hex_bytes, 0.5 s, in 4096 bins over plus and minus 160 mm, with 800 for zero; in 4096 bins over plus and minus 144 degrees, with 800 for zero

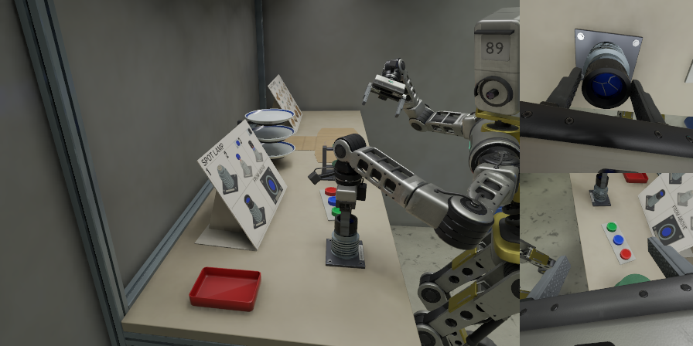R 411 312 1278, -42 54 -73, -90 -35 26, 110. L 200 506 832, 0 100 0, 30 0 96, 68. Base. Camera 602, -2 39 92, 100 5 0

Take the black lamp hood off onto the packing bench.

8008008008008008000007FB8017FA7FE801B5761A800800800
